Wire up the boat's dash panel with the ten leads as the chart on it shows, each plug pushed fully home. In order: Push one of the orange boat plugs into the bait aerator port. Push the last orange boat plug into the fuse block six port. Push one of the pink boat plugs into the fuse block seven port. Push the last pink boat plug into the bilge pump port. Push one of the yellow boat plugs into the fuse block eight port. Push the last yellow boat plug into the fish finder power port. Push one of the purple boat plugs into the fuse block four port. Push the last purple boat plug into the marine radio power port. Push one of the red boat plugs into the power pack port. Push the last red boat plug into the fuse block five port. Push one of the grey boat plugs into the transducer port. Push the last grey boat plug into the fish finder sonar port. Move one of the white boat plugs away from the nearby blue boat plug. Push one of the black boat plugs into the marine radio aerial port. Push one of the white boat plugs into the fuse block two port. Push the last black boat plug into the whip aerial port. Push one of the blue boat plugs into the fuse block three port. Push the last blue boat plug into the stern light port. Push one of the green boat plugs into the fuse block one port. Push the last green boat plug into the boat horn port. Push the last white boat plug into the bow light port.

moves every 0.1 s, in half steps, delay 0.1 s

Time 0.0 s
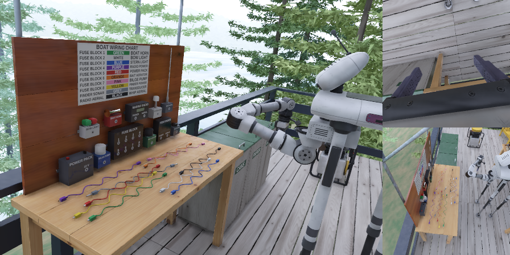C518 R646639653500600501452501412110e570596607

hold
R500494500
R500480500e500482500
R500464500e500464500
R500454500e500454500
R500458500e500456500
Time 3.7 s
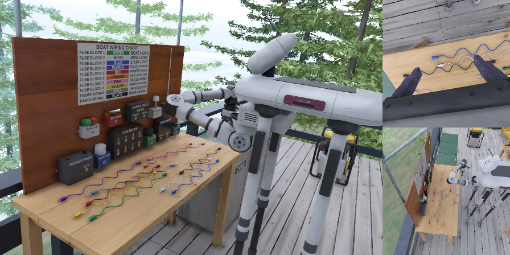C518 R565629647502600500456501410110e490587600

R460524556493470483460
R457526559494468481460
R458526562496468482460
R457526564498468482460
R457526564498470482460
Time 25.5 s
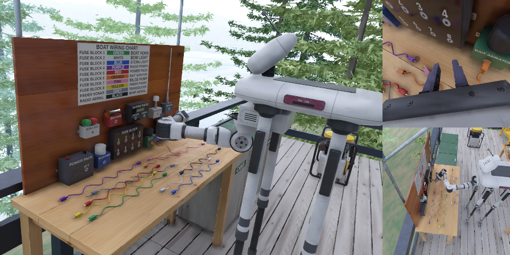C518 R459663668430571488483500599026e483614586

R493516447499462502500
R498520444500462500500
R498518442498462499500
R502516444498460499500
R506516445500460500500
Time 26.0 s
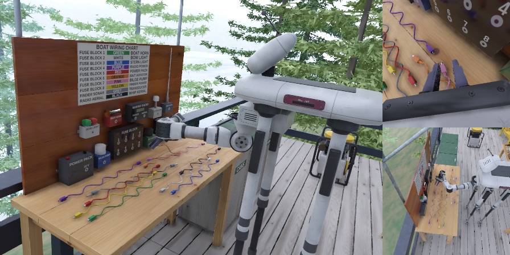C518 R458668653438570465450500587026e483613586

R508518446500462500500
R508516446500462500500
R507514448500464500500
R508514452500468500500e513366525
R505510466498478499500e522344541
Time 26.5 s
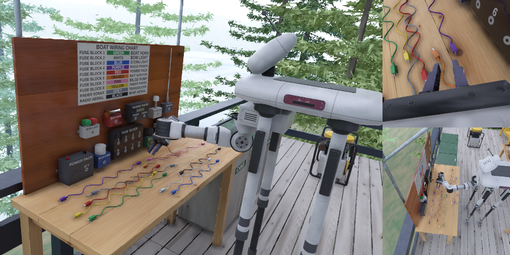C518 R460672639453571447425500566026e482612583

R500496481e519410530
R503506497501496498500
hold
hold
R494506485501492498496
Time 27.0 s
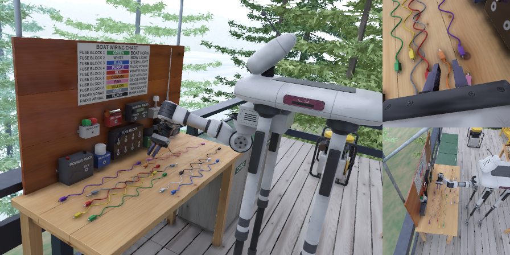C518 R460673636458570443420500559026e485592589

R487514470501482498500
R482518460500476500500
R485518463500478500500
R486522466500478500500
R489528471500478500500
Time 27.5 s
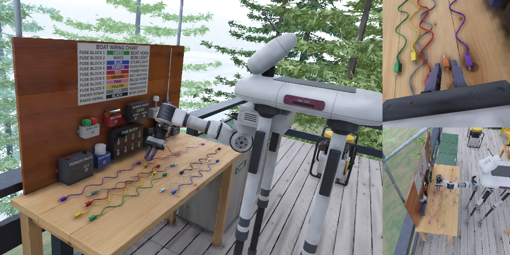C518 R457677627469571436410500544022e483596584

R492536480500486500500
R495538490
R497526495
hold
hold
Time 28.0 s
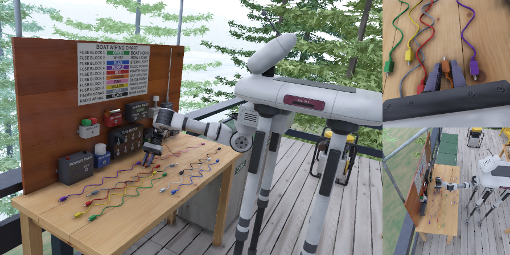C518 R455684624473571435408500538022e483600584

hold
hold
R502500501500500500478
hold
hold
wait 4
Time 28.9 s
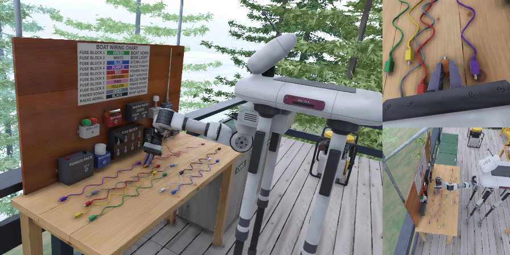C518 R456684624473571435408500538013e483600584

hold
R498490499500510500500
R497480501500524500500
R495472503500532500500
R493474502500536500500
R492474504500538500500
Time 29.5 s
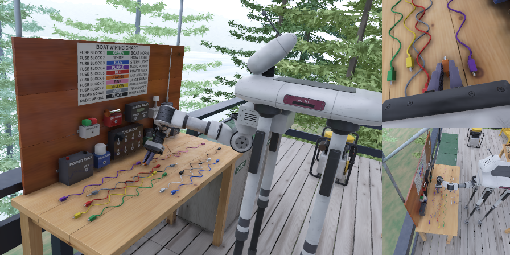C518 R455679625460571442417500556013e483594580

R494476504500538500500
R492474504500536500500
R492476506500536500500
R489476507500538500500
R487478508500538500500e503482459
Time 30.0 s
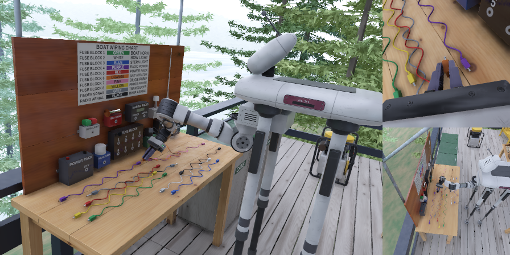C518 R453674626445571456438500579013e484587575

R483478507500538500500e500496449
R480482508500538500500e500498449
R477484511500538500500e500502449
R477488511500538500500e501508448
R475494511500538500500e503504448
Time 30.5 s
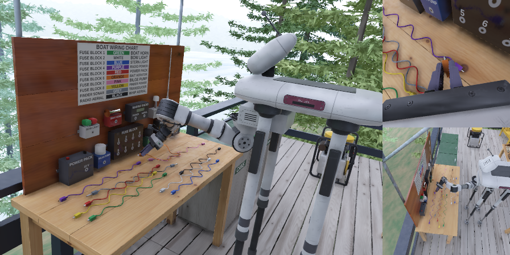C518 R448669628433571477468501595013e485584564

R473496512502538501500e506494456
R474498514502538501500e508490463
R476500515500538500500
R476502515500538500500
R476504515501538498500
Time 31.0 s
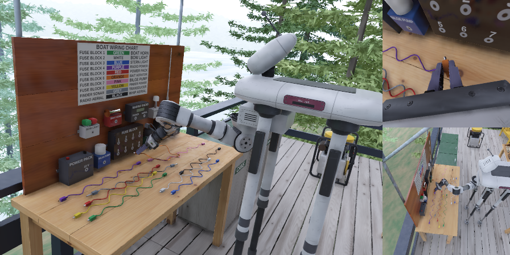C518 R442668632429571501502501600013e486584553

R478506516501538498500e505514460
R478506516500538500500e503528454
R480508516502538501500
R482508517502536501500
R482508517500532500500
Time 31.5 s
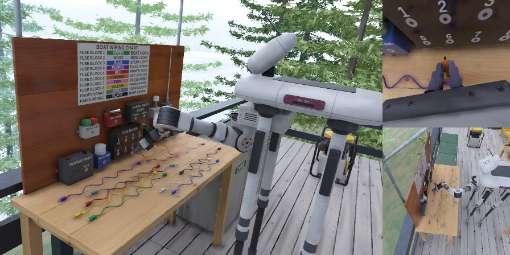C518 R436670636434571525536500593013e488587543

R482508517500528500500
R482510515
R482510511500506500500
R489508509
hold
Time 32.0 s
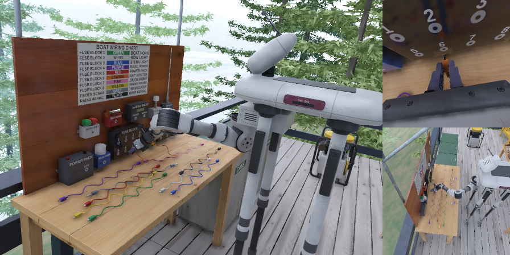C518 R431672640439571535550501586013e488589541

hold
hold
hold
R492498504
R484498509502502501500
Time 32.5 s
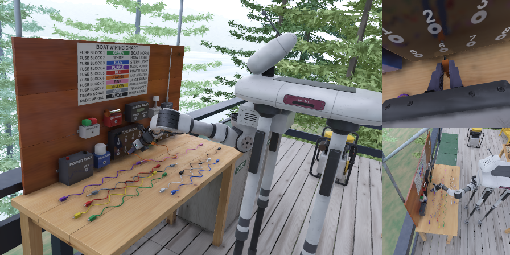C518 R431672640439571535550501586013e487589542

R481498513e497496514
R484500509e497496514
R487498508
R490500505
R490500505
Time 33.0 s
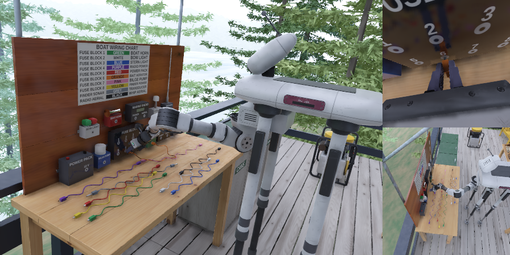C518 R427672642439571536551500586013e487589545

R490500505
R490502505
hold
hold
R487502508
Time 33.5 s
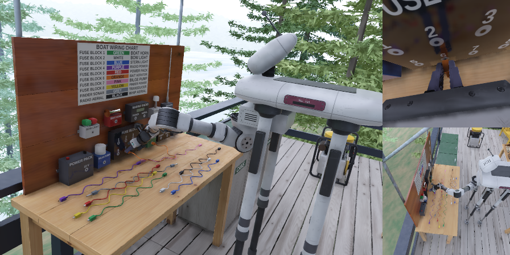C518 R427672643439571536551500586013e486589545

R479502512
R477504513
R477504513
R476504515
hold
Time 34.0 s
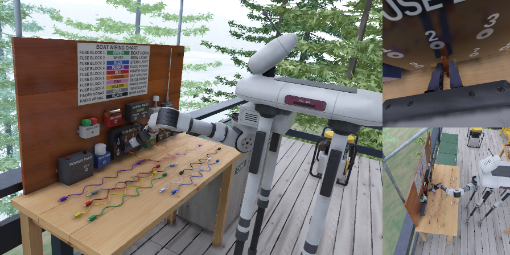C518 R426672643440572535551500586013e486589546

hold
R482502509
R490502505
R496500501
R501500498
R503498499
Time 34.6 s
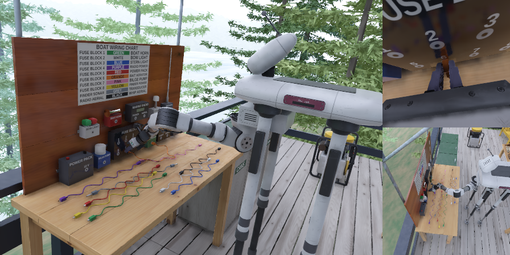C518 R426672643440571535551500586013e486589546

hold
hold
R503498499500500500513
hold
hold
hold
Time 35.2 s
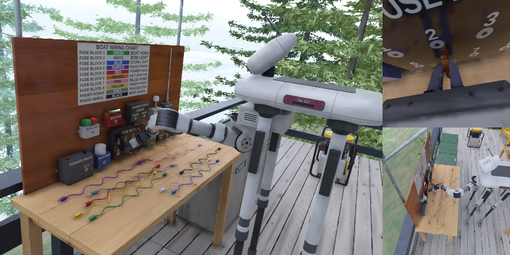C518 R426672643439571536551500586021e486590545

R506492496
R514474490e510472489
R525458483500494500500e515460488
R534450482500482500500e512476483
R542454482500472500500e505500485
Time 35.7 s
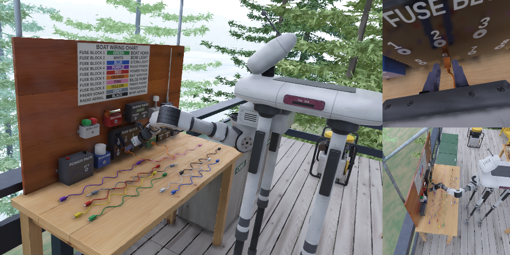C518 R429667641438570535550500587026e488585543

R551464488500466500500e500496506
R558484498498462499500e491496533
R559506512498460499500e482506559
R554526520500460500500e477520575
R551538524500462500500
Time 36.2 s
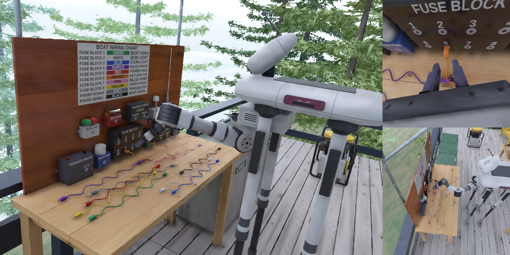C518 R443661640430571513518500598026e486586551

R547542524500462500500
R547542524500460500500
R544540521498462499500e490532587
R536534518498468499500e497522579
R525522513500478500500e500514555
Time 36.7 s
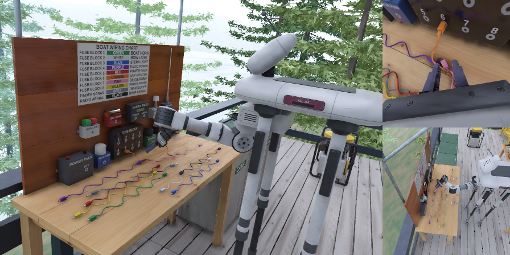C518 R454670645430571491487500599026e482594569

hold
hold
hold
R500500500
R489506494500494500494
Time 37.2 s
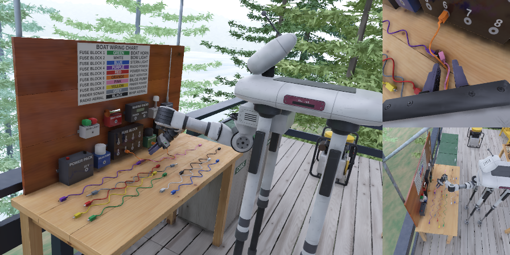C518 R457673647431571484477500597026e482595575

R470514483500484500500
R455524476500476500500
R455534476499474502500
R466540482499480502500
R479544489
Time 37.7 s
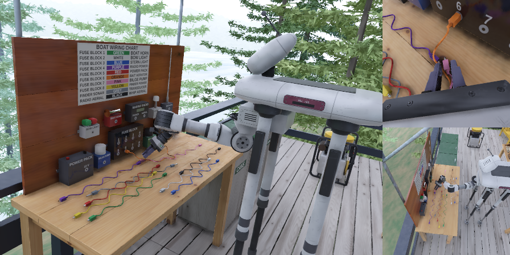C518 R449679642434570473461500592020e482600576

R489534494500498500500
R497518497
hold
hold
R500506500500500500480
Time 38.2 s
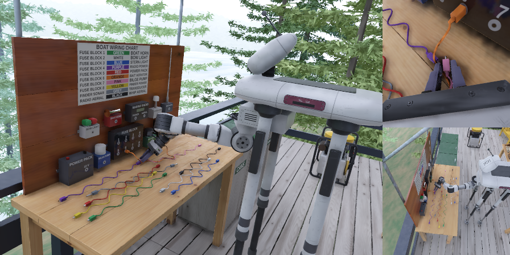C518 R447684641435570471459500591020e482604577

hold
hold
hold
hold
hold
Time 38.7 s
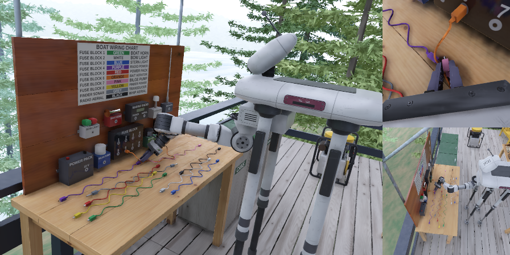C518 R447684641435570470459500591013e482604578

hold
hold
R502490501503512499500
R506474500503524499500
R509462499501532498500
R509458499500534500500
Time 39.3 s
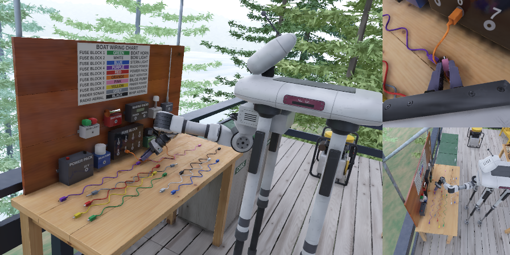C518 R448681641432570478469500595013e481601574

R506460502500534500500
R503462505500534500500
R492464512500536500500
R483470520500536500500
R473480525500534500500e507478473
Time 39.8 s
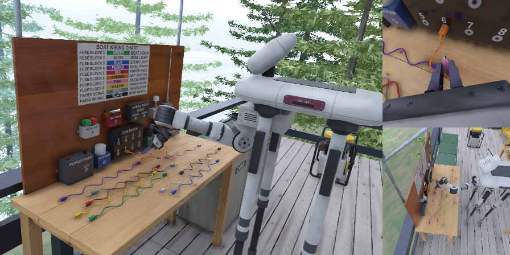C518 R448671643429570500500500600013e483591563

R472490526502534501500e506486477
R482494521502534501500e506488475
R495496515500536500500
R505500510500536500500
R508506507502534501500
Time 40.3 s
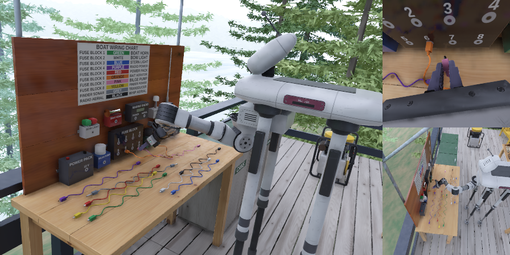C518 R444668648432570522531500595013e485587556

R498514512502530501500
R481516519500526500500
R472516520500516500500e497504508
R475514517e496506513
R486508510
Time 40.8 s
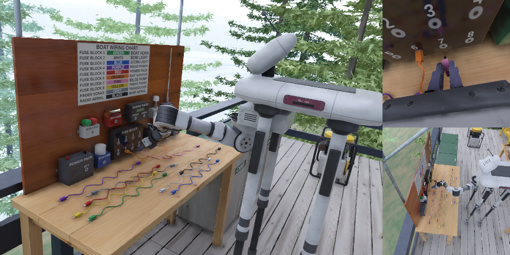C518 R441672652438570537551500586013e485588551

hold
R498500499500500500500
hold
hold
R492498504
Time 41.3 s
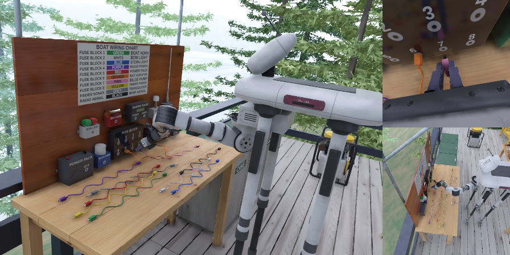C518 R439673653438570537551500586013e485589552

R484496509497500501500
R481496513
R484498509
R487500506
R490500505
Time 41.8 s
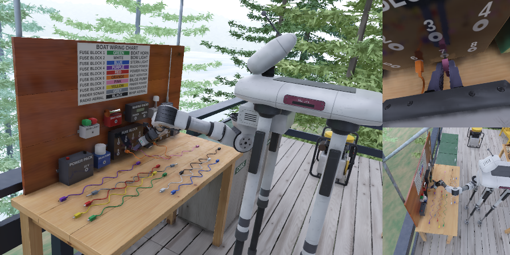C518 R436672655438570536551501586013e484589555

R490502505
R489502507
hold
hold
hold
R485502508
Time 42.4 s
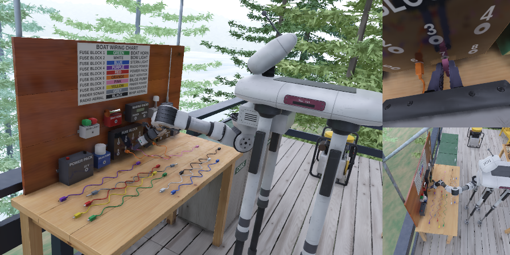C518 R435672655438570535551501586013e484589556

R479504512
R476504515
R476506515
R476504515
hold
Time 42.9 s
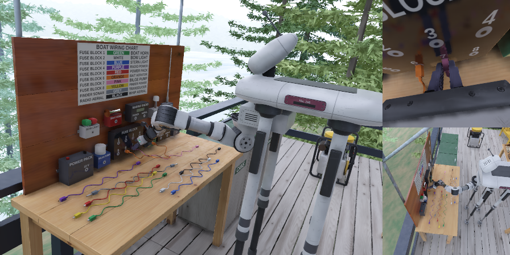C518 R434672656439571535551501586013e484590557

hold
R482504509e499504504
R489502507e499500502
R495500503
R500500500
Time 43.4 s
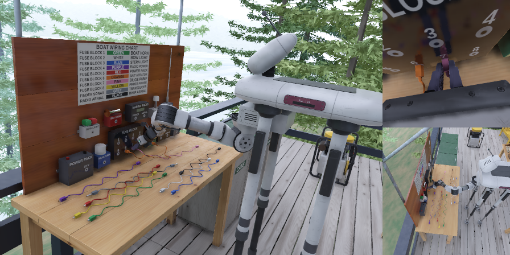C518 R434672656438571535551501586013e484589557

R503498499
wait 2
R503498499500500500513
hold
R503498499
hold
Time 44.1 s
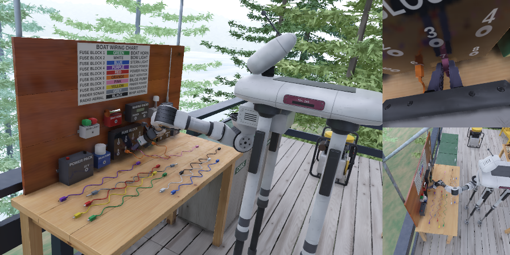C518 R434672656438570536551501586013e484589556

hold
hold
R501498498
R511484493
R523466489500502500500
R538448487500512500500e515474456
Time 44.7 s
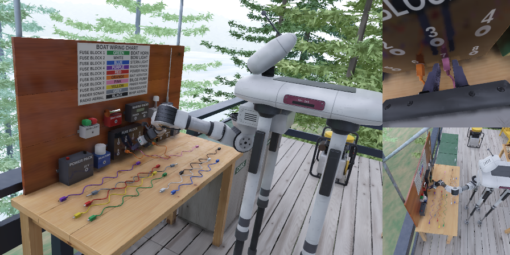C518 R435671655438570536551501586026e485588555

R550438489500524500500e517488436
R563444502501532498500e516496440
R573458522501536498500e513488467
R577480541500538500500e506486494
R577498553500538500500e499492515
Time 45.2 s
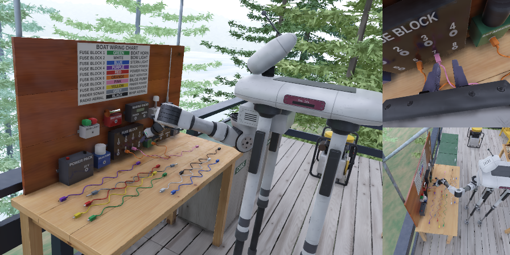C518 R449657655447570548568501574026e488584543

R575510559500538500500e493500527
R574518561498538499500e490504537
R572520562500538500500e489504539
R570520562501538498500
R571518560501538498500
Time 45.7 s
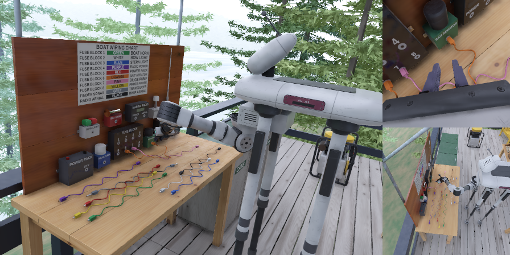C518 R468660670466570562588501547026e487583550

R572518560500538500500
R573520558500538500500e490512547
R573520558498538499500e492512554
R573518558499538497500e498498563
R571518558501538498500e499500565
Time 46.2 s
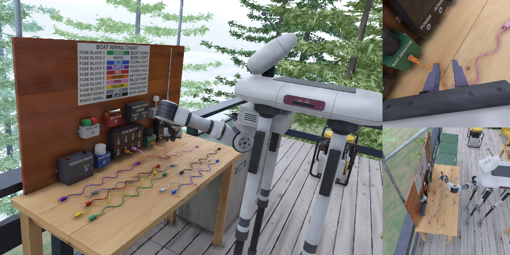C518 R487665686489571570599501514026e484585563

R571518558500538500500e498512563
R574518557500538500500e501514566
R574518557500538500500
R572518556500538500500
R574520555500538500500
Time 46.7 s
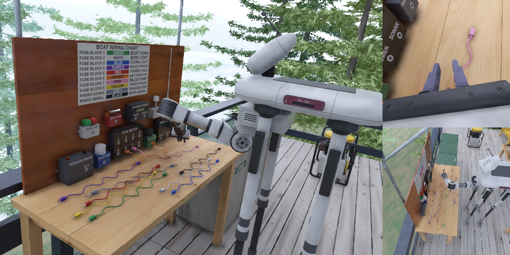C518 R505670701513571569598501480026e484588580

R571518552500538500500
R560514541500536500500
R543510529501528498500
R523506514501516498500
hold
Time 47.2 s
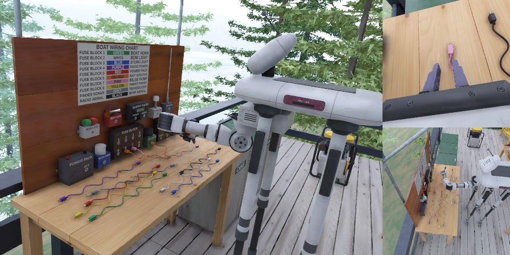C518 R521674713534571561587500451026e484607592

hold
R515508518501506503496
R531518538501510503500
R542528546501512503500
R535534539501510503500
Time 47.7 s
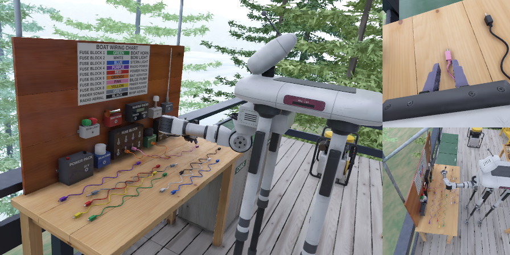C518 R526676717538571560584501446026e485611597

R523540527
R510540514500502500500
R503528505
hold
hold
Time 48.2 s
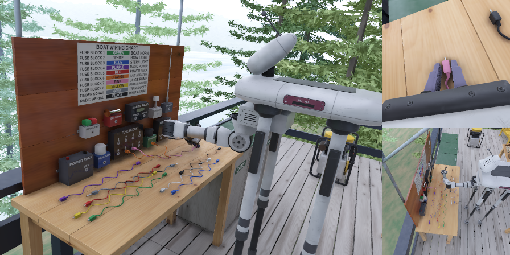C518 R531685723540571558581501442022e489618605

hold
R500500500500500500478
hold
hold
hold
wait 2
